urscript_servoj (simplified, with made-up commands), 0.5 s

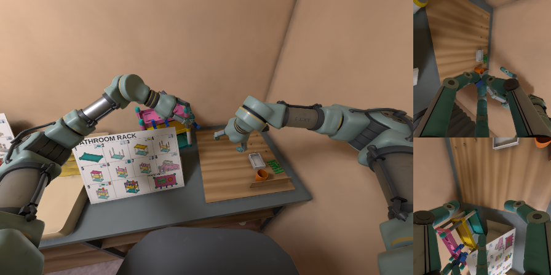R joints 89 32 -87 118 -152 101 80, 544 -81 265, 53 11 -84, -79 42 -44, 91, tips 0 -54 146, 46 27 147, -46 27 147. L joints 74 40 -61 92 -100 75 -21, 590 84 323, 22 -74 -63, 62 -40 68, 6, tips 0 8 146, 12 -7 147, -11 -6 147. Torso joints 483. Base. Head 2 43. Camera 110 4 673, 73 2 -69, 3 -100 0
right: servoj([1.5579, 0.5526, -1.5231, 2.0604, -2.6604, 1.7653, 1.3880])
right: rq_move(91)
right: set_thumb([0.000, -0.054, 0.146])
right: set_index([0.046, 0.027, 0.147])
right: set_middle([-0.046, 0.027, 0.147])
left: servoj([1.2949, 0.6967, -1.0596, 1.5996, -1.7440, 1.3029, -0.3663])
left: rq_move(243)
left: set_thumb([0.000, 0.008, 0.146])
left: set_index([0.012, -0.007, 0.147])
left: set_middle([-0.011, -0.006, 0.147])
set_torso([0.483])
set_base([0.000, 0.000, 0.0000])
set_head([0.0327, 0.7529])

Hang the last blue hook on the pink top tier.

right: servoj([1.4569, 0.5858, -1.4875, 1.8976, -2.6508, 1.8213, 1.5590])
right: rq_move(90)
right: set_index([0.047, 0.027, 0.147])
right: set_middle([-0.047, 0.027, 0.147])
left: servoj([1.5815, 0.4961, -1.3390, 1.0089, -1.8281, 1.6066, -0.9705])
left: rq_move(255)
left: set_thumb([0.000, 0.004, 0.144])
left: set_index([0.001, -0.004, 0.141])
left: set_middle([0.000, -0.003, 0.142])
set_base([0.000, 0.000, -0.0001])
